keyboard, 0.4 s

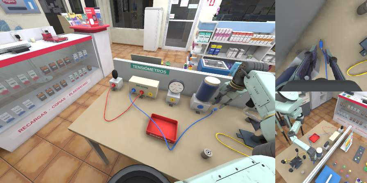R 501 448 411, 1 100 9, 34 8 -94, 26. Base. Camera 517, 0 64 76, 100 0 0

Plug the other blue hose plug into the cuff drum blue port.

> a1 f35 w2 q1
